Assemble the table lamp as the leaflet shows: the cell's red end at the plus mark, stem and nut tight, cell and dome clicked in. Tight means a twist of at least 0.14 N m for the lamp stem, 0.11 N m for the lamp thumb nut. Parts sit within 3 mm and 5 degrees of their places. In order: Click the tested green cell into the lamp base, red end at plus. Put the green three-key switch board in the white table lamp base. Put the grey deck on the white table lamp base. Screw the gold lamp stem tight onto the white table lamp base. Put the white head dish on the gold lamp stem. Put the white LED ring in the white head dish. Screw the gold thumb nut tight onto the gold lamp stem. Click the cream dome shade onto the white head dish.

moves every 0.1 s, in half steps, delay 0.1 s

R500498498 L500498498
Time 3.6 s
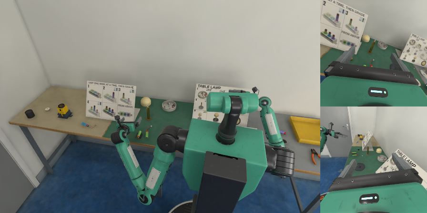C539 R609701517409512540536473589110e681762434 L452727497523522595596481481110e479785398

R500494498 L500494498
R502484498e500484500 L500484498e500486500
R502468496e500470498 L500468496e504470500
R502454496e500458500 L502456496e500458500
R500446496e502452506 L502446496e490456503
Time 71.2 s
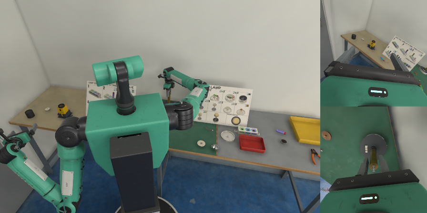C539 R518750597501600502526497597032e564685516 L314697445476522595594481528110e384755370

R502498498500390502500
R502498498500390500500
R502498498500390500500
R500498498500390500500
R500498498498390500500
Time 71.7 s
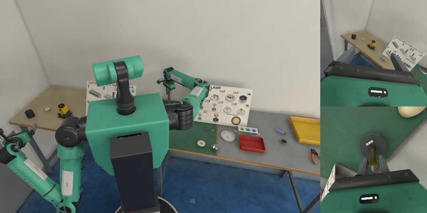C539 R518750597501600503440498580032e565684516 L314697445476522595594481528110e384755370

R500498498498390498500
R500498498500390500500
R500498498500396500500
R502496498500434500500
R500496498
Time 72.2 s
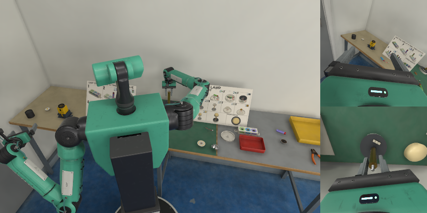C539 R518750597501600502401501486032e564683516 L314697445476522595594481528110e384755370

R500498498
R500498498500500500468
hold
hold
hold
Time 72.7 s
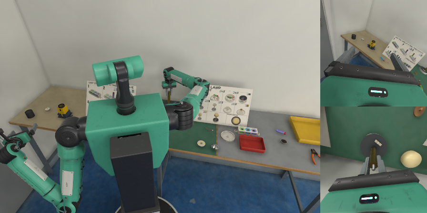C539 R518750597501600502402501482021e565683516 L314697445476522595594481528110e384755370

R498498498500508500500
R498498498500546500500
R498500498500586500500
R498500498500606500500
R498500496500610500500
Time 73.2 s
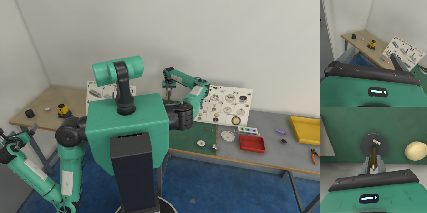C539 R518750597501600502401500514021e564683516 L314697445476522595594481528110e384755370

R498500496500610500500
R498502498500610500500
R498502498500610500500
R498502498502610500500
R498502498502610500500
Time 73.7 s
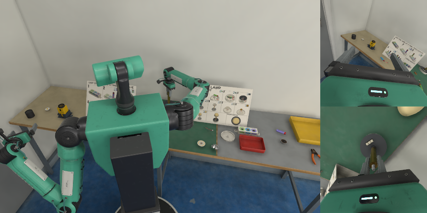C539 R518750597501600502469498595021e564685516 L314697445476522595594481528110e384755370

R498502500500612500500
R498502500500610500500
R498502500502610500500
R498502500502610500500
R500502500502610500500
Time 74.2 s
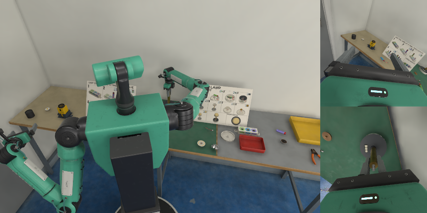C539 R518750597501600502564498577021e564687516 L314697445476522595594481528110e384755370

R500502500502612500500
R500502500502612500500
R500502500502610500500
R500502502502610500500
R500502502502612500500
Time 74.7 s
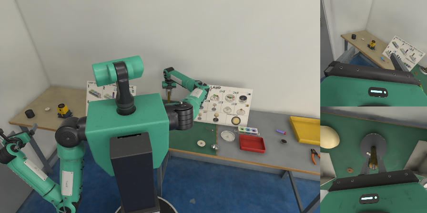C539 R518750596501600502599500487021e564689515 L314697445476522595594481528110e384755370

R500502500502612500500
R500502500502610500500
R502502500502612500500
R502502500500612500500
R504502500500610500500
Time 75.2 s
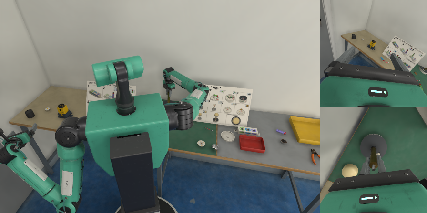C539 R518750597501600503540502409021e563691515 L314697445476522595594481528110e384755370

R502502498502610500500
R502502498500610500500
R504502498500612500500
R504502498502604500500
R504502498502566500500
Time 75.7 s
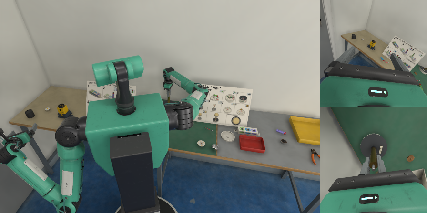C539 R518750597501600502453502412021e562693514 L314697445476522595594481528110e384755370

hold
R502502498500504500500
hold
hold
R504500496502500500514
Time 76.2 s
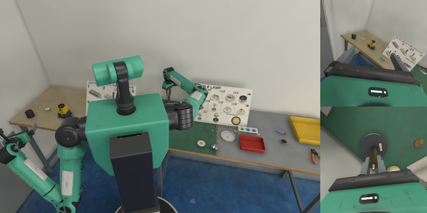C539 R518750597501600502429502430021e562694514 L314697445476522595594481528110e384755370

R504498496502492500511
R502498498500454500500
R500496498500414500500
R500498498500394500500
R500498498500390500500
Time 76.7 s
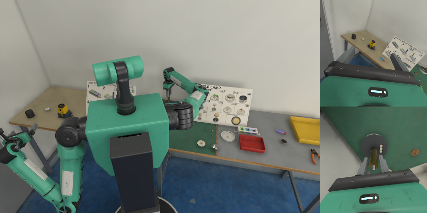C539 R518750597501600503464503407032e563693514 L314697445476522595594481528110e384755370

R500498498500390500500
R500496498500390500500
R500498498500390500500
R500498498500390500500
R500498498500390500500
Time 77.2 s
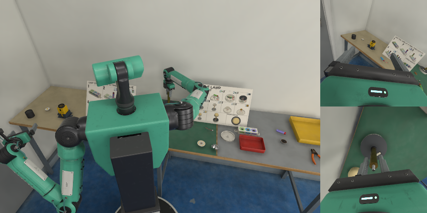C539 R518750597501600502552502414032e564690515 L314697445476522595594481528110e384755370

R500498498500390500500
R500498498500390500500
R500498498500390500500
R500498498500390500500
R500498498500390500500
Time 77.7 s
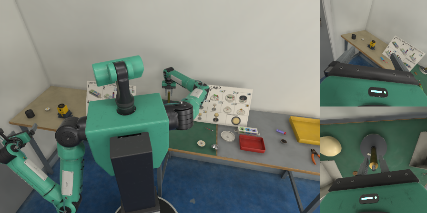C539 R518751597501600502600499509032e564688515 L314697445476522595594481528110e384755370

R500496498500390500500
R502498498500390500500
R502498498500390500500
R500498498500390500500
R500498496500390500500
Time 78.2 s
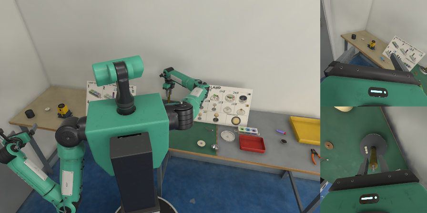C539 R518750597501600503545497589032e564686516 L314697445476522595594481528110e384755370

R500498498500390500500
R500498498498390500500
R500498498498390500500
R500496498500390500500
R500496498500390500500
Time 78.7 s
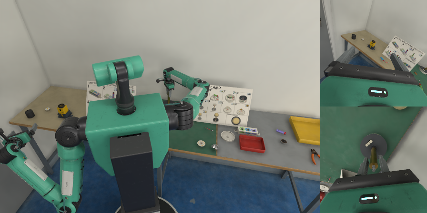C539 R518751597501600502448499585032e564684516 L314697445476522595594481528110e384755370

R502498498500390500500
R502500498500390500500
R500498498500390500500
R500498498500398500500
R500498498500436500500
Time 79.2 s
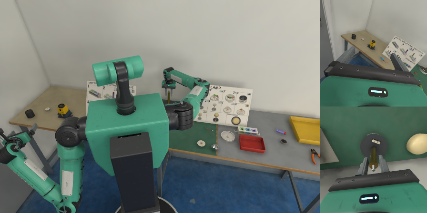C539 R518751597501600503401500511032e565683516 L314697445476522595594481528110e384755370

R500498498500476500500
R500496498
R500496498500500500468
hold
hold
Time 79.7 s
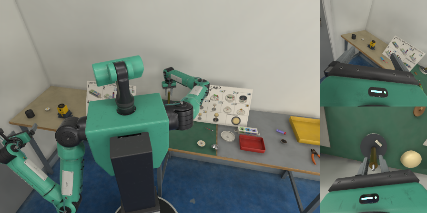C539 R518750597501600502402501482022e565683516 L314697445476522595594481528110e384755370

hold
R500498498500508500500
R500500498500546500500
R500500498500586500500
R500500498500606500500
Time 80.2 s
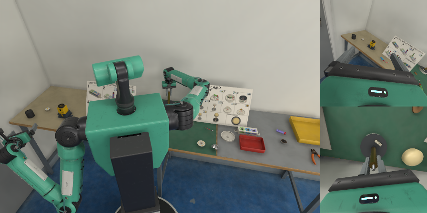C539 R518750597501600502400500505021e564683516 L314697445476522595594481528110e384755370

R500500498500608500500
R500502498500608500500
R500502498500610500500
R500502498500612500500
R500502498500610500500
